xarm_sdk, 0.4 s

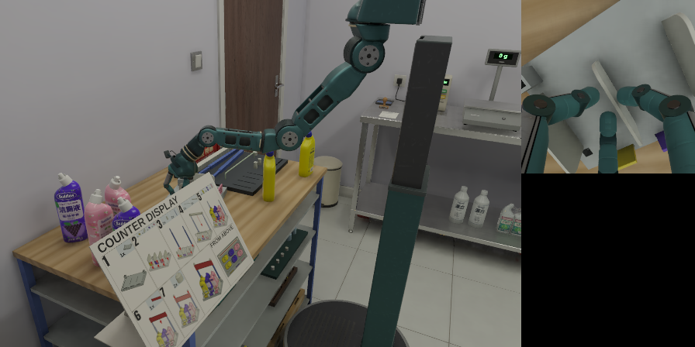R 603 267 85, 18 -1 -98, -72 -69 -13, 22, tips 0 -19 153, 17 10 152, -17 10 153. Base. Camera -140 1268 718, 37 -84 -41, -91 -41 2
arm.set_servo_cartesian([603.3, 266.9, 84.5, -172.5, -7.4, -47.2])
arm.set_gripper_position(125)
arm.move_thumb(0.0, -19.1, 152.6)
arm.move_index(16.7, 9.6, 152.2)
arm.move_middle(-16.5, 9.5, 152.8)
base.move(0.0, 0.0, 0.0)

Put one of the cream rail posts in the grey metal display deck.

arm.set_servo_cartesian([607.0, 218.9, 117.3, -176.9, -4.1, -45.1])
arm.set_gripper_position(137)
arm.move_thumb(0.0, -19.5, 152.6)
arm.move_index(17.7, 10.6, 152.2)
arm.move_middle(-17.5, 10.5, 152.8)
base.move(-0.1, 0.0, 0.0)
